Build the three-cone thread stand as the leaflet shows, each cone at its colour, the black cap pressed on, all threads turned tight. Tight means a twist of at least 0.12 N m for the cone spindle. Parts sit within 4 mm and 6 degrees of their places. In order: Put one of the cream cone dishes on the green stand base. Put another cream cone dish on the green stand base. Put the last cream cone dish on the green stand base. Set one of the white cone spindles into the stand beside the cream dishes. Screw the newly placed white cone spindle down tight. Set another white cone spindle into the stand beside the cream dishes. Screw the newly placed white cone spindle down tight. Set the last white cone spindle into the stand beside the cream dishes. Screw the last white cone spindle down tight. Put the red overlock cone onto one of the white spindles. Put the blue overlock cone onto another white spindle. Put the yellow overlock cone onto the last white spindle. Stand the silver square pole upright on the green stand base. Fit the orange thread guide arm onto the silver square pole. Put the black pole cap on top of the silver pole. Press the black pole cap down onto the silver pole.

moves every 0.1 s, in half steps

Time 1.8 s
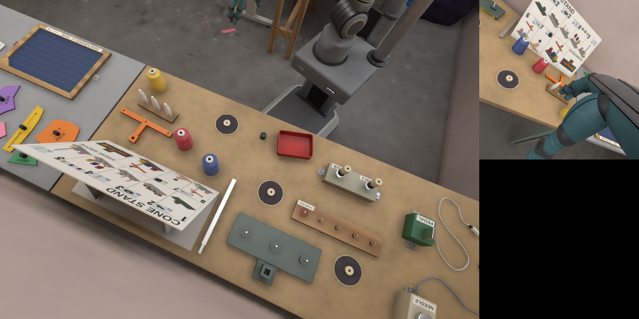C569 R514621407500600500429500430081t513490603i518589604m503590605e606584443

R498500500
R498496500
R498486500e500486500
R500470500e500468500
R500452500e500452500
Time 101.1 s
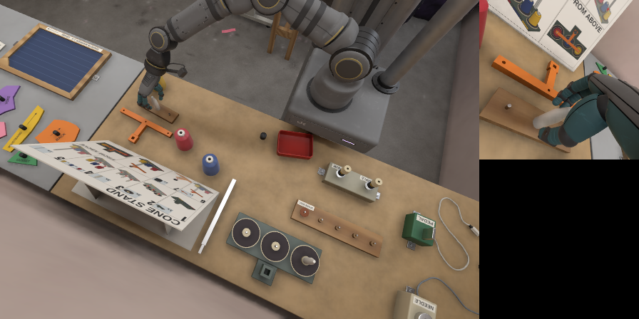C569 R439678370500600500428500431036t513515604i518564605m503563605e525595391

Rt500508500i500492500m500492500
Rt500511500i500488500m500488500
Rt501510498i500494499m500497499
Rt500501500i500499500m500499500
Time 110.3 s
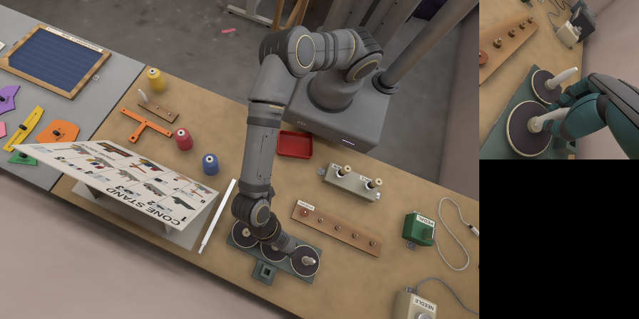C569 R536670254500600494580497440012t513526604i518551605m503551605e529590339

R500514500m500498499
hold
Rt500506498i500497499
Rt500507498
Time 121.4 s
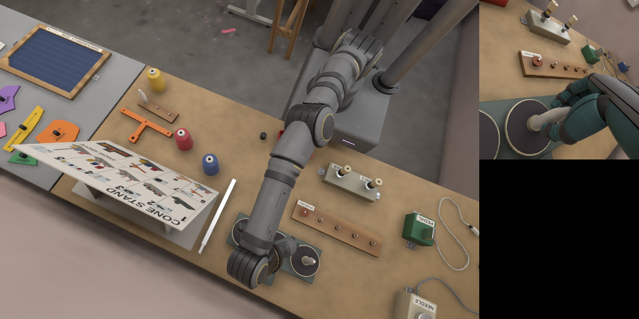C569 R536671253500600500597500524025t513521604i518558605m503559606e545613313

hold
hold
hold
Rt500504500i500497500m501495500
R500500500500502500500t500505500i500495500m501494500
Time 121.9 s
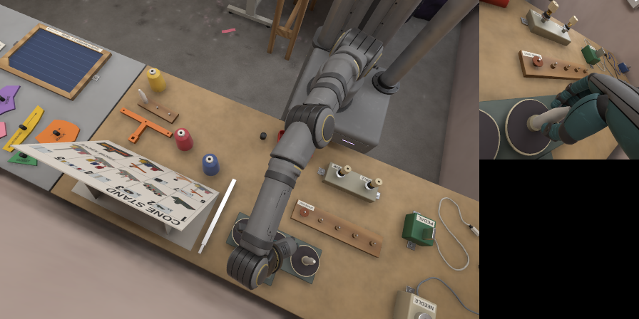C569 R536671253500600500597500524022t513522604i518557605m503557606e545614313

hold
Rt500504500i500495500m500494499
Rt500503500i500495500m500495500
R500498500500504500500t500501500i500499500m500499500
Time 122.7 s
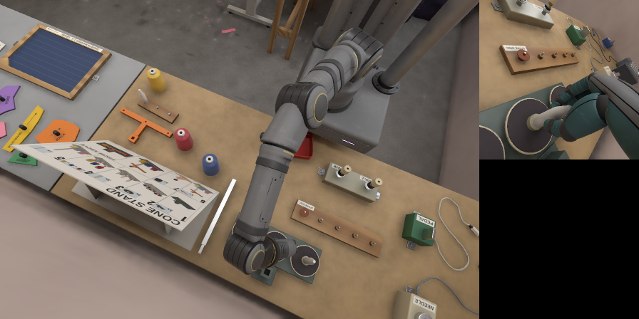C569 R536671253500600500600500490012t513527604i518553605m504550604e539604319

R502498504500634500500t501508498i499493498m500498500e470374595
R502498502498642500500i500492498
R502498504498646500500t501510497m500498499
R500500504500646500500
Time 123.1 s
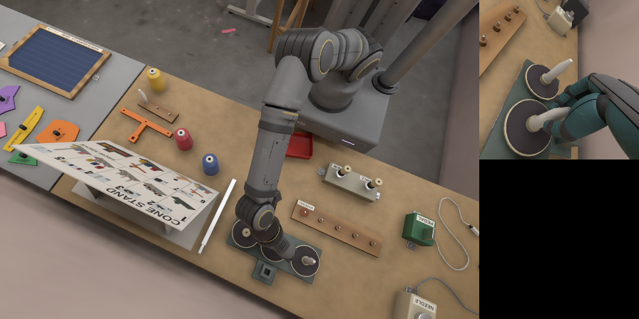C569 R536671253499600500564500423011t512526604i518551605m504549604e536585334

R502500504500646500500
R502502504500642500500
R502500504500624500500
R502500502498604502500t505510497i499494498
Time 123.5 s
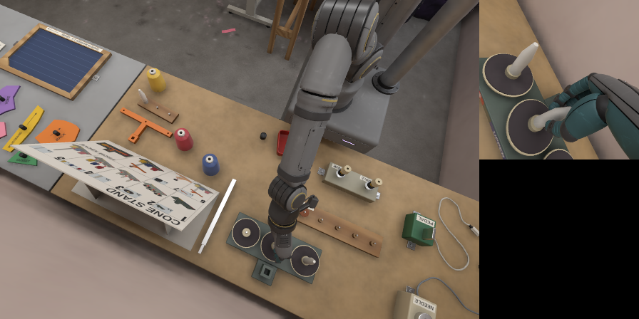C569 R536671253500600501501501400011t510527604i519551605m503550604e548571335

R502500502500588502500
R502502502500580502500
R502502502500576502500
R502502500500572502500
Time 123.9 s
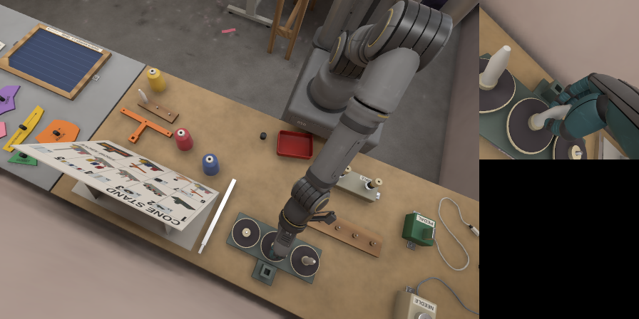C569 R536671254501600501449501414010t513529603i518553605m503550604e569567326

R502500498500570502500t503507498m500497499
R500500498502574502500e693586444
R500498496502594502500
R503496494502614504500t500507498
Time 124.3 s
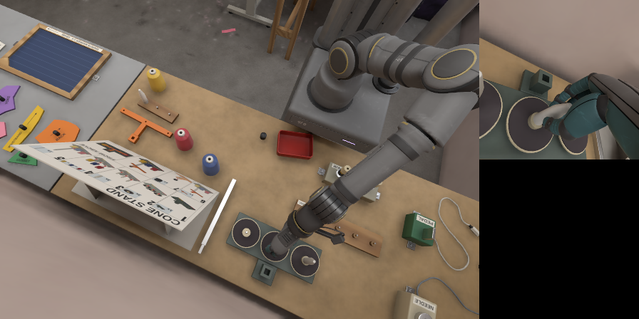C569 R536672254503600500416503446010t516528603i519553605m503548604e598578317

R503494492501630506500
R505494492503638508500
R505496494503642506500
R502498498505644507500
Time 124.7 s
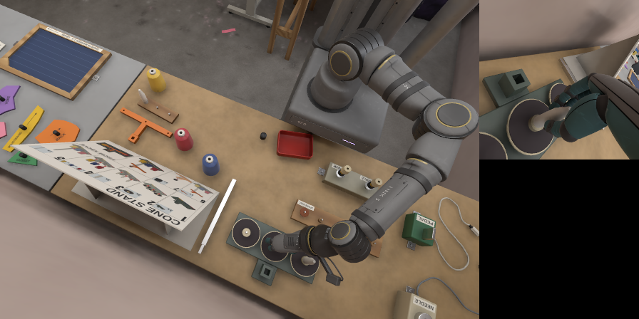C569 R536671253502600499402503519011t511527604i518552605m503549604e613606310

R502498498506644505500
R502498500506640505500
R500498500504626502500t505509498m500496499
R500498500504602502500
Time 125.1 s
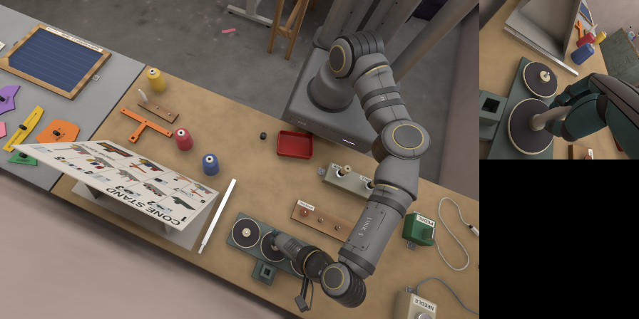C569 R536671252500600499442501582011t511528604i518552605m503550605e593614303

R500498502504564500500
R500498502504532500500
hold
Rt506508498i499491497m501496498
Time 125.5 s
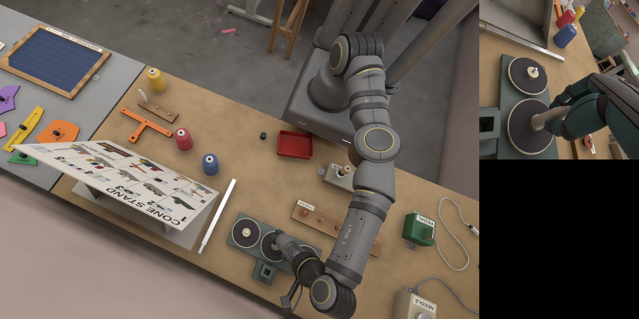C569 R536671253500600499461501592011t512528604i518553605m503549605e580617302

hold
Rt505507498
Rt502504499i500496499m500498499
Rt499500500i501500500m499500500
Rt499499500i500501500m500501500
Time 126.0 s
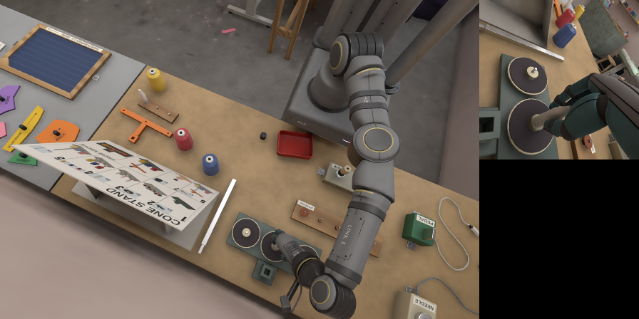C569 R536671253500600499461501592012t512527604i518553606m502550605e579617302

Rt500498500i500502500m500502500
R502500502502494500500t500498500i500502500m500503500
R502500502502490500500t500497500i500503500m500504500
R502500502502474500500t501495500i500504500m500507500
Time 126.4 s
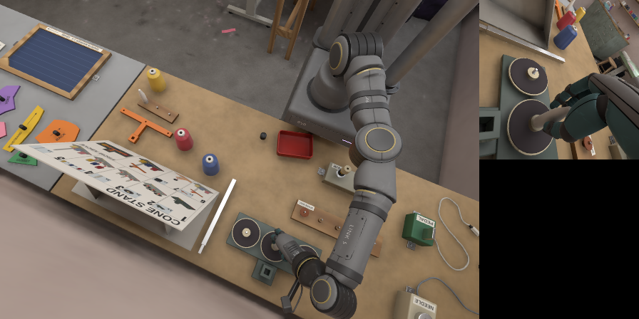C569 R536671253500600500458500591018t511524604i518556606m503554605e580616302

R502500502502450500500t501496500m501506500e582494503
R502500502502420500500
R502500502500390500500m501501500
R500496502500370500500e648468544
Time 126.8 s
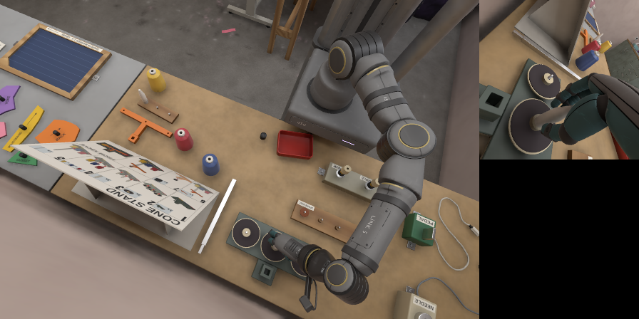C569 R536671252501600499429501570025t512521604i518559606m503559605e596614303

R500496504502360502500
R499496506502356502500
R499498506502356504500
R499500506500358502500
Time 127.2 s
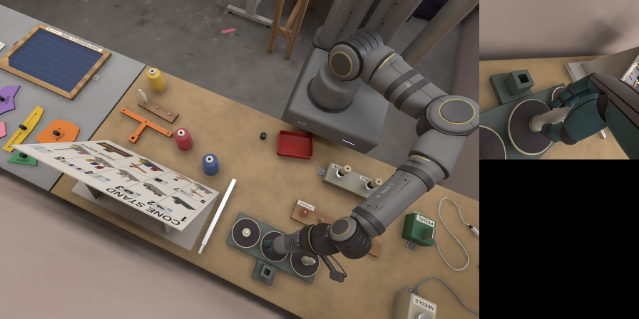C569 R536671253502600500401502489025t512521604i518559606m504558605e613604311

R497504508500364502500
R497504506500376502500
R498498502498394504500
R500490496498410504500
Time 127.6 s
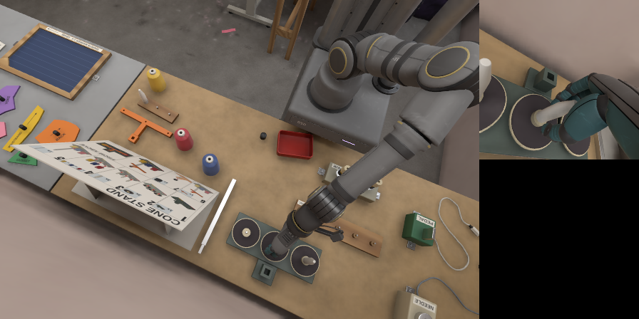C569 R536673254502600502428503430025t512521604i518559606m504558605e596577317

R501484494496422504500
R499484494496426502500
R499486494496424502500i499499499
R497488494496422500500
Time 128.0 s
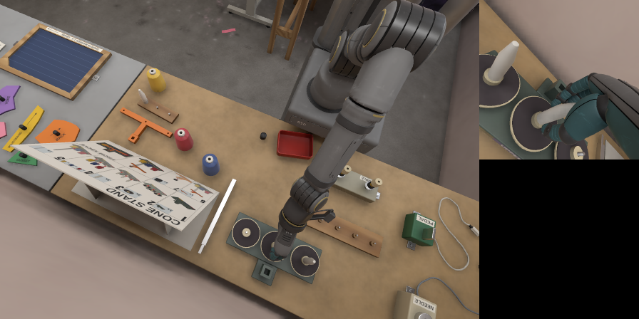C569 R537672254500600502463501407025t512521604i518558605m504558605e567568327

R497488494496420500500i500499500e369518557
R496492496498406498500e378534549
R498494496498386498500e390552537
R496496498498368498500
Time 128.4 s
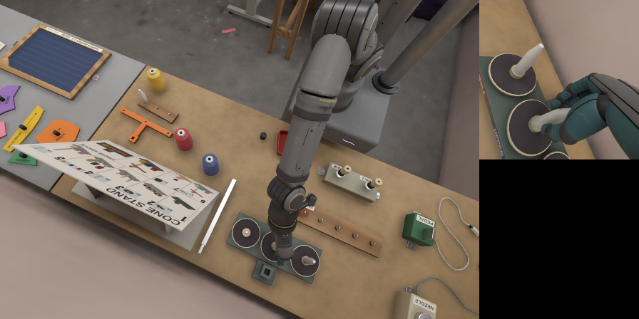C569 R537671253499600501516501401025t512521604i518558606m504558605e548572335

R496498500498360496500
R496500502500356496500e447592464
R496502504500356498500
R498504504500356498500
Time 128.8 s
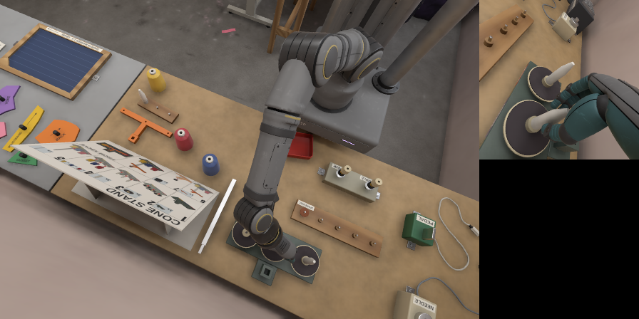C569 R536670252499600499582500443025t512521604i518558606m504558605e537585331

R498504504502358500500
R500502504502370500500
R500500502502388500500
R500500504502422500500
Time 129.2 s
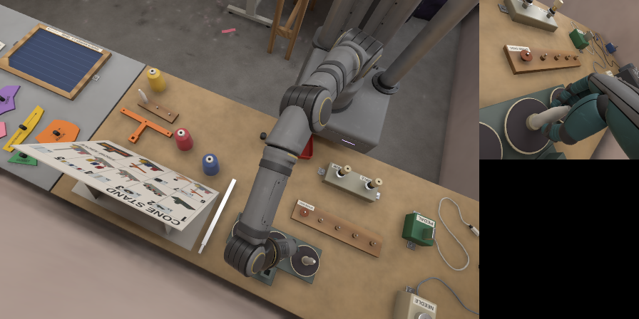C569 R536671252500600499599500510025t512521604i518558606m504558605e541604318

R502500504502456500500
hold
R500500502502494500500
hold
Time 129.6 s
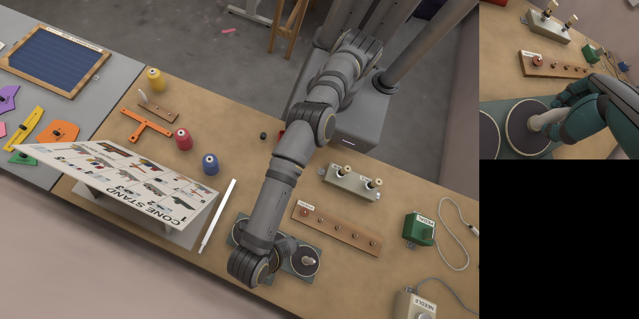C569 R536671253500600500597500523025t512521604i518558606m504558605e545612313

hold
hold
hold
Rt500503500i500495500m500496500
Rt500504500i500494500m500491500
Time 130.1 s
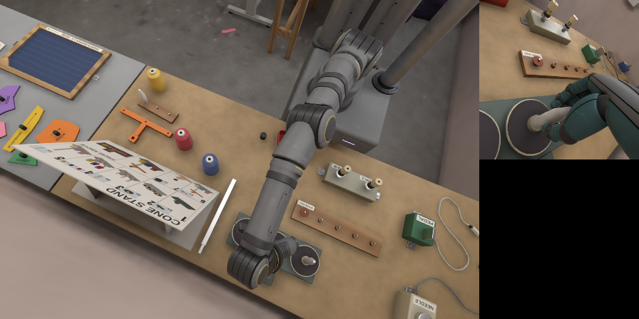C569 R536671253500600500597500523022t512522604i518556606m504557605e546613313

Ri500494500m500495500
Rt500504500i500494500m500495500
Rt500503500m500497500
R500498500500506500500t500501500i500499499
R500498500500528500500t501503499i499496498m500500499
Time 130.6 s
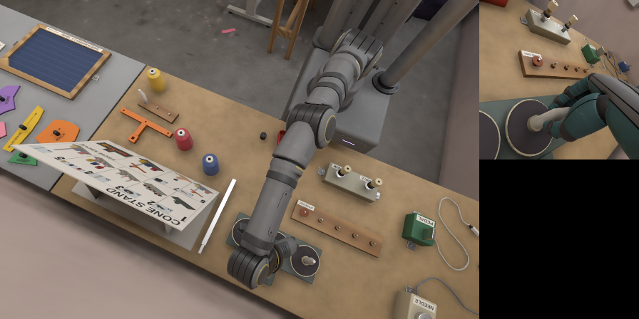C569 R536671253500600500597500523013t512525605i518551606m504550605e545613313

R498498500500556500500t501507498i499493498m500499499
R498498502500590500500i499494498
R500498502498618500500i499493498
R500498502498636500500t501507498i499492497
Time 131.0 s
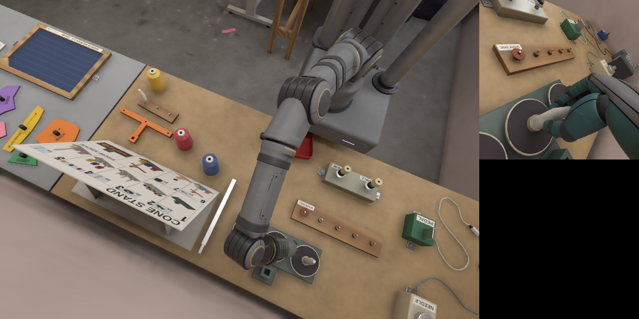C569 R536671253500600500598501482012t513526604i518551606m504550605e538598322

R500498502500644500500t501508497m500498499
R500498502500646498500t501508498i500493498m500499500
R500498504500646498500t501509498
R500500504500646500500t501510497
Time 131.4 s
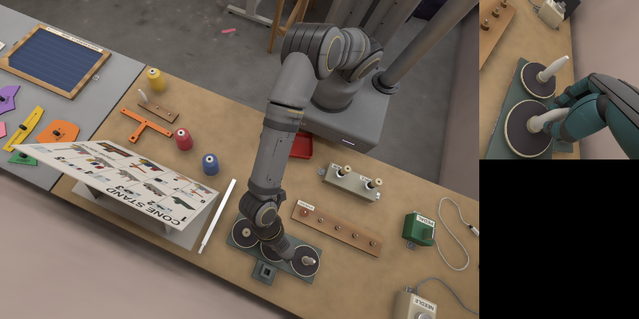C569 R536671253500600501555500417012t512525604i518550605m504549605e539580334

R500500504500642500500t502512497i499493498m500498499
R500500504500624502500t503511497m500497499
R500500504500604502500t504510498i499492498
R500500504500588502500
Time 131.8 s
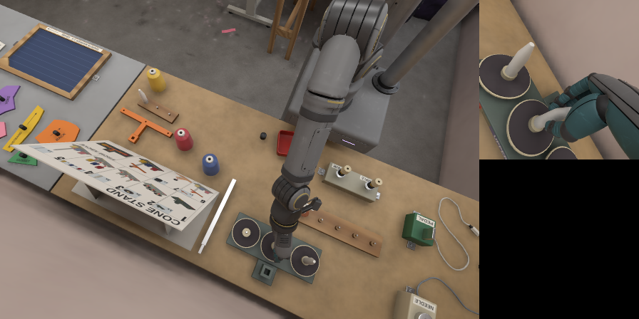C569 R536671253501600501486501401011t511527604i518551606m503550605e553569333

R500502502500580500500
R500502502500574500500i499489496m500496498
R500502502500572502500
R502502502502570502500
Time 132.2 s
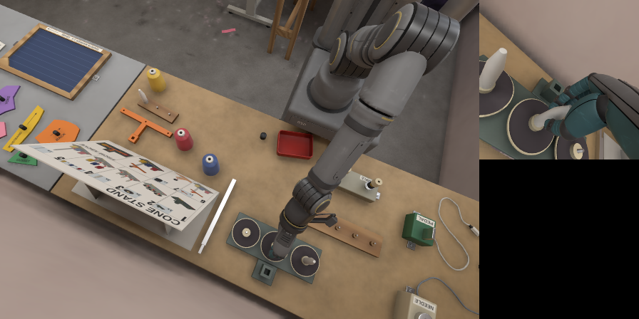C569 R536671253502600500449501414011t512528604i518552606m503550605e575568324

R500500500502572502500e693582444
R500500500502588502500
R502498498502606504500
R502496496503624506500e634686466
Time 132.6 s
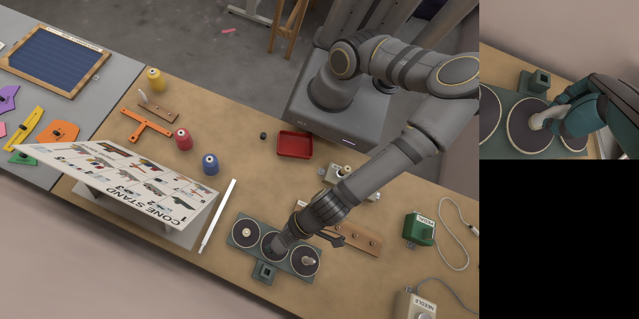C569 R536672254504600500417503444010t514528604i518552606m503548604e605585315

R504496496503636506500
R502496496503642506500
R502498498503644506500
R502498500504646504500
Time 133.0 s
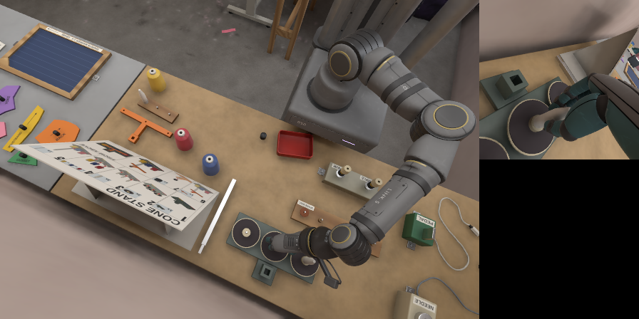C569 R536671253502600498403503525011t511527604i518551606m503549604e610608309

R502500500504644502500
R502498500506628503500
R502498500506608501500
R502498502504572500500
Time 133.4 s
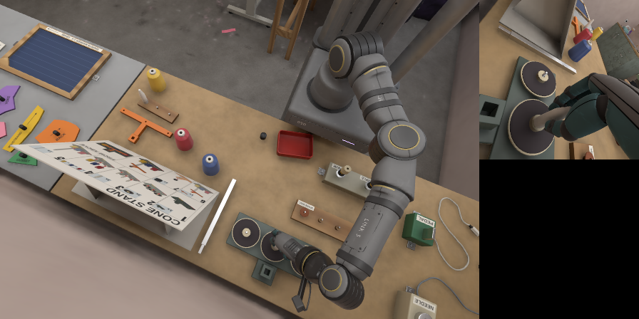C569 R536671253500600499446501584011t511527604i518551606m503550605e588615302

hold
hold
hold
Rt504507498i499491497m501498499
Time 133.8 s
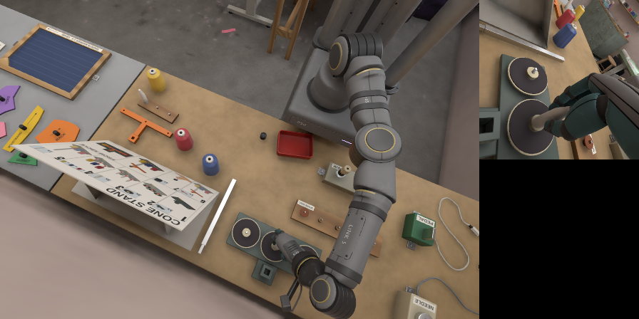C569 R536671253499600499461500592011t511527604i518551606m503549605e580617302

Rt504506499i499492498
Rt502503499i500496499m500499500
Rt499501500i500499500m499500500
Rt499500500i500501500m499501500
